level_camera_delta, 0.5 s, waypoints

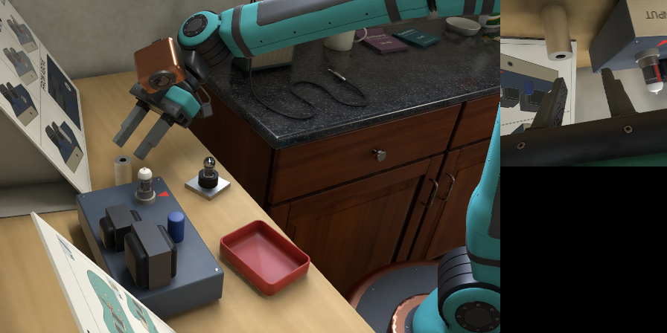R -149 500 761, -50 62 -61, 77 0 -63, 42. Camera 1396, 6 57 82, 100 -10 0

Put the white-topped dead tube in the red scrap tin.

R574474444502563499500
